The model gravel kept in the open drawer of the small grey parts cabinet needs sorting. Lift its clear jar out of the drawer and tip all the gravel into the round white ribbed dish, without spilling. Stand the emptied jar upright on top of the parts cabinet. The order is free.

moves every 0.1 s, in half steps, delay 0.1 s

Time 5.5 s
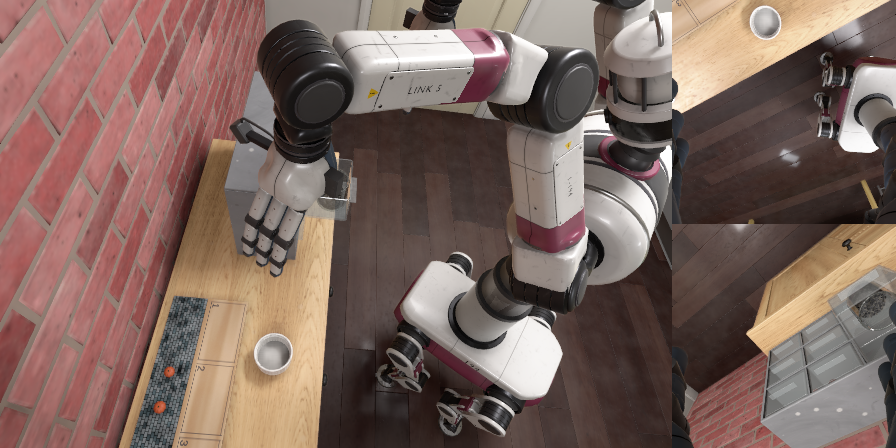C557 R554635423500600500441500419126t500425645i523574647m500574647r477574647e632582438 L499620327500600500559500581126t500576645i523426647m500426647r477426647e571580354

hold
Le504494491
Le513486475
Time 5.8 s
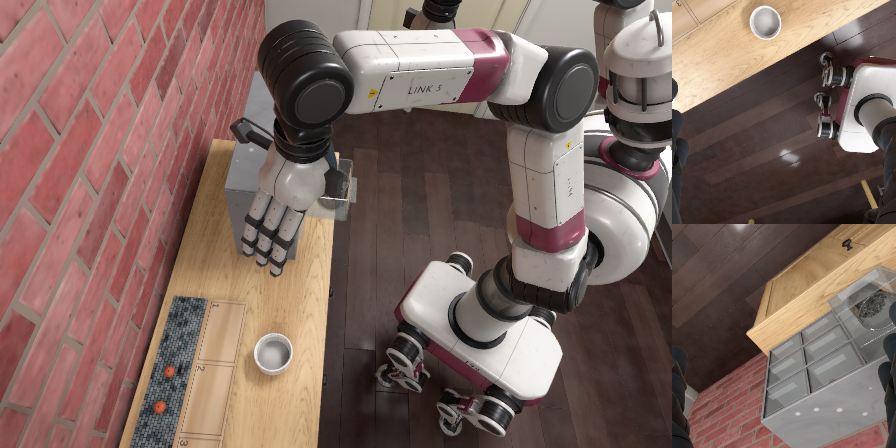C557 R554635423500600500441500419126t500425645i523574647m500574647r477574647e632582438 L499620327500600500559500581126t500576645i523426647m500426647r477426647e572580354

Le516480462
Le517480457
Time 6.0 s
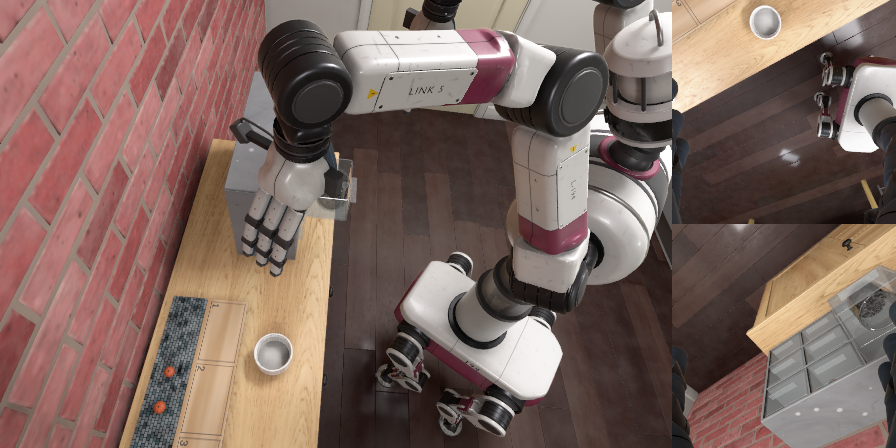C557 R554635423500600500441500419126t500425645i523574647m500574647r477574647e632582438 L499620327500600500559500581126t500576645i523426647m500426647r477426647e573579351

L500502502t500492500i500508500m500508500r500508500e515484466
L502506510500498500500t500488500i500512500m500512500r500512500e512492487
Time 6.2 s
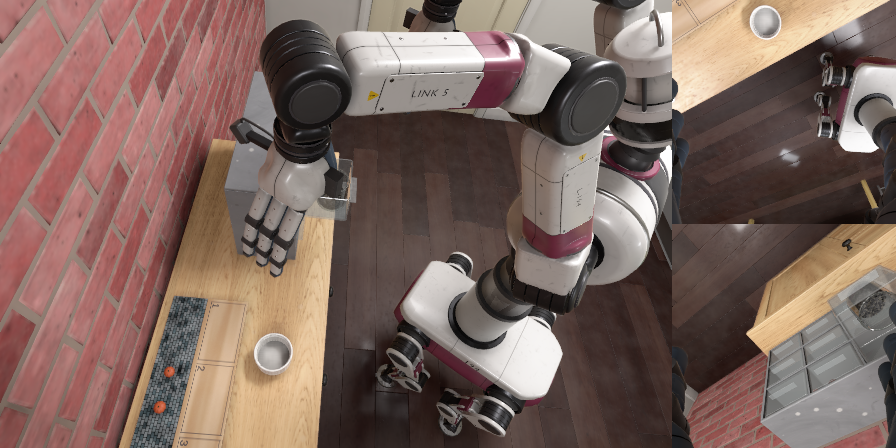C557 R554635423500600500441500419126t500425645i523574647m500574647r477574647e632582438 L499620327500600500559500581126t500576645i523426647m500426647r477426647e574577347

L505514521500494500500t500488500i500512500m500512500r500512500
L509526533500492500500t500491499i500511499m500511499r500511499
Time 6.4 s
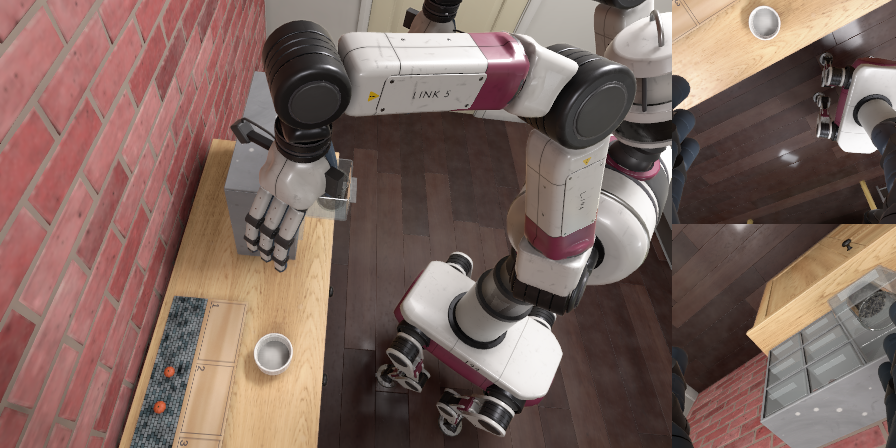C557 R554635423500600500441500419126t500425645i523574647m500574647r477574647e632582438 L499621328500600500558500581114t500567646i523435647m500435647r477435647e576576345

L512536546500490500500t500493500i500511500m500511500r500511500
L515546560500486500500t500494500i500511500m500511500r500511500
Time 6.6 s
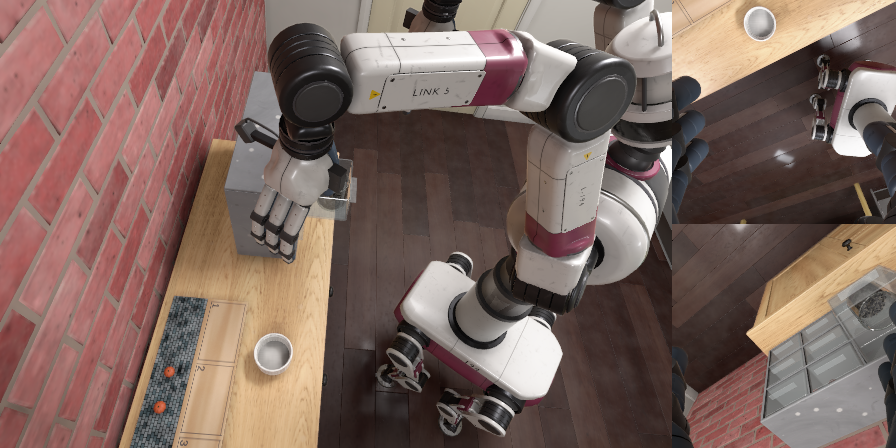C557 R554635423500600500441500419126t500425645i523574647m500574647r477574647e632582438 L500624332500600500555500583103t500562645i523441647m500441647r477441647e577576348

L517552568500484500500t500494500i500512500m500512500r500512500
L520556573500482500500t500493500i500512500m500512500r500512500
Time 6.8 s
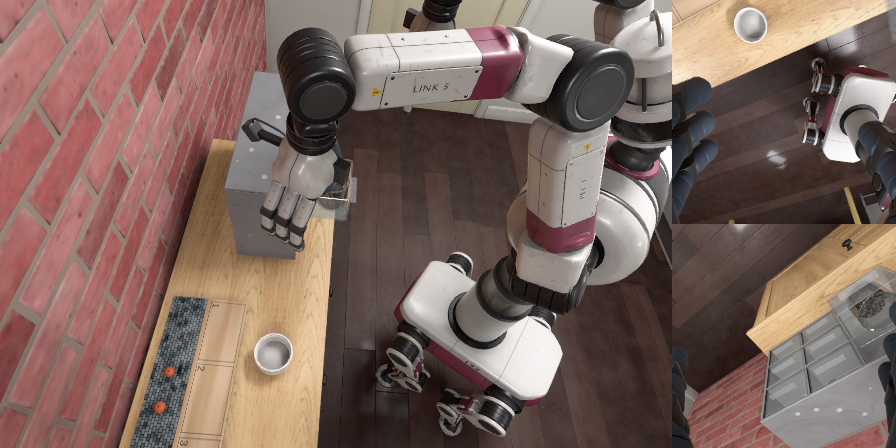C557 R554635423500600500441500419126t500425645i523574647m500574647r477574647e632582438 L503631340500600500549500587091t500559646i523450647m500450647r477450647e580578356

L520556573500482500500t500492499i500512500m500512500r500512500
L520556573500482500500t500491499i500512500m500512500r500512500e527512539
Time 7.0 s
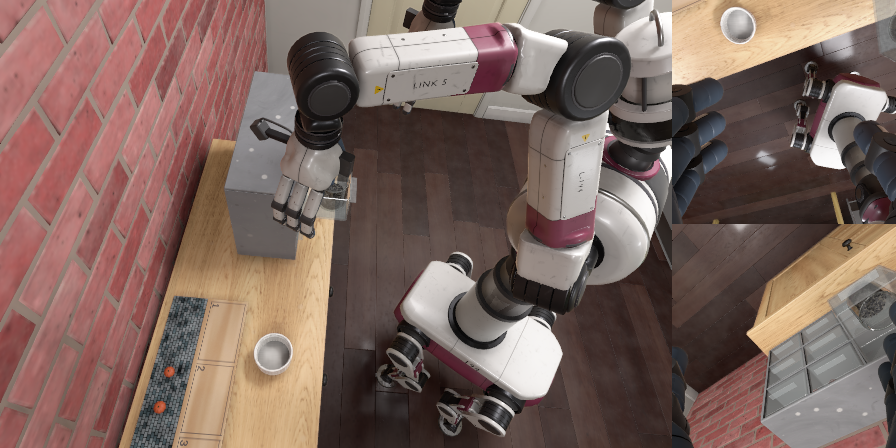C557 R554635423500600500441500419126t500425645i523574647m500574647r477574647e632582438 L504636346500600500545500589083t500556645i523455647m500455647r477455647e582579359

L520556573500482500500t500490500i500512500m500512500r500512500e526500515
L520558573500482500500t500490500i500512500m500512500r500512500e522494499
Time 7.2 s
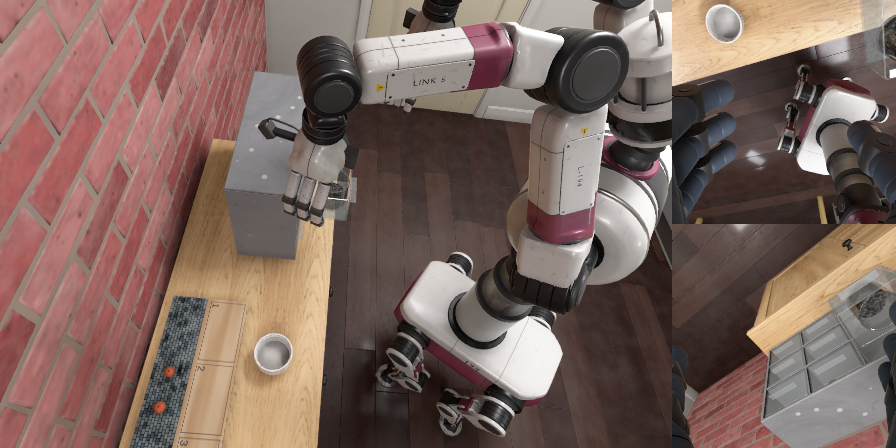C557 R554635423500600500441500419126t500425645i523574647m500574647r477574647e632582438 L506642354500600499539501592072t500551645i523462647m500462647r477462647e584580364

L520556573500482500500t500489500i500512500m500512500r500512500e517492494
L521556575502482500500t500490500i500512500m500512500r500512500e508494492
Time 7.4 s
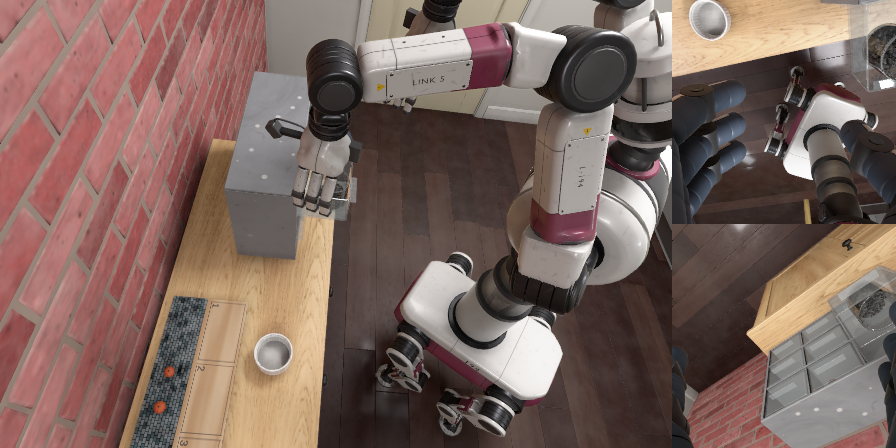C557 R554635423500600500441500419126t500425645i523574647m500574647r477574647e632582438 L509650364500600499531501595057t500544645i523470647m500470647r477470647e588579364

L519556576502482502500t500489500i500511500m500511500r500511500e506498499
L520558573500482502500t500488500i500505500m500505500r500505500e499502504
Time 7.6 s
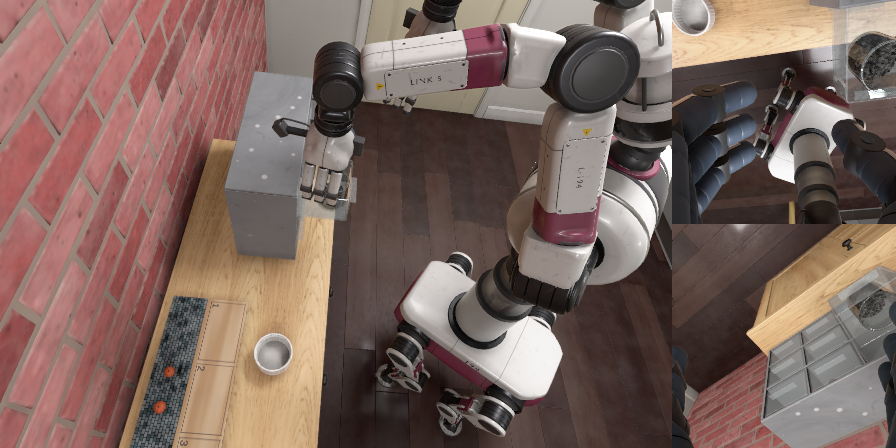C557 R554635423500600500441500419126t500425645i523574647m500574647r477574647e632582438 L511654370500600499526501597047t500540645i523475647m500475647r477475647e588579364

L520556573500482500500t500488500i500505500m500505500r500505500e492502502
L520554571502482500500t500488500e483502496
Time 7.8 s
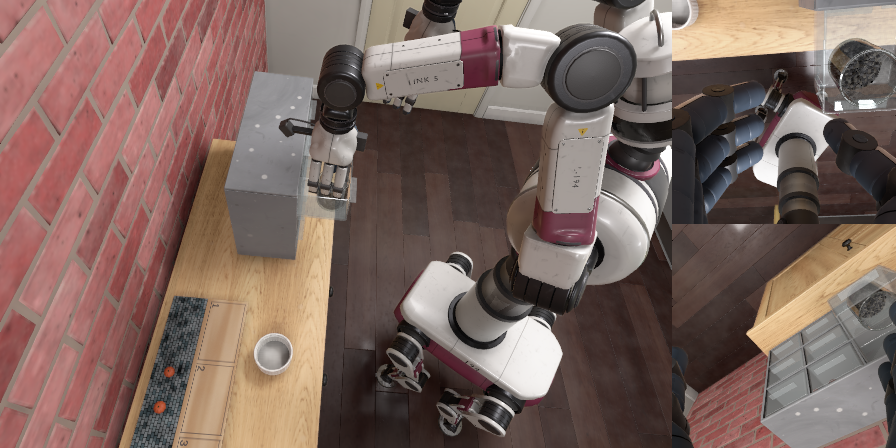C557 R554635423500600500441500419126t500425645i523574647m500574647r477574647e632582438 L513660378500600499520501598037t500534645i523479647m500479647r477479647e588579364

L516552566502484500500t500488500i500502500m500502500r500502500e481504496
L514542554500486500500t500493498i500505499m500505499r500505499e482506500
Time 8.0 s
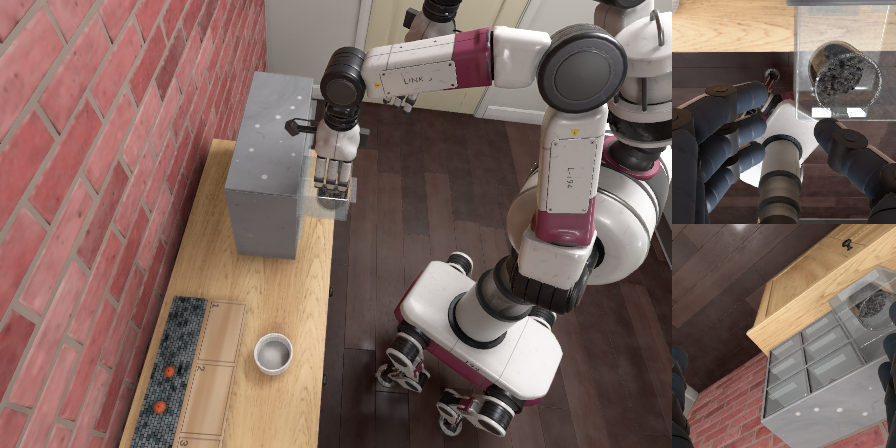C557 R554635423500600500441500419126t500425645i523574647m500574647r477574647e632582438 L515666385500600499513501599029t500528645i523481647m500481647r477481647e587580364

L511530543500490500500t500497500i500501500m500501500r500501500e486506503
L508520529502494502500t500494498i500503499m500503499r500503499e490502500
